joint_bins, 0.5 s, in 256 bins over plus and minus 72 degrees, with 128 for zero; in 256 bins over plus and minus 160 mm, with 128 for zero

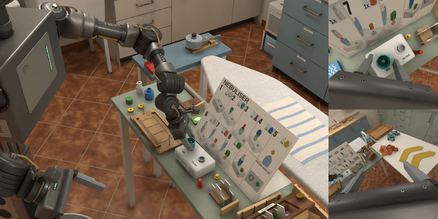R joints 30 107 -20 143 -41 -18 -52, 449 -424 471, 81 15 -56, 16 -99 -2, 110. L joints 64 31 -90 91 -55 -43 -46, 595 202 90, 46 -1 -89, -3 -100 0, 56. Torso joints 916. Camera 705 -918 1213, -14 75 -65, 98 18 -1

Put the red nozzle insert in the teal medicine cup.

128 128 128 127 128 128 128 255 135 126 132 136 116 132 129 77 128
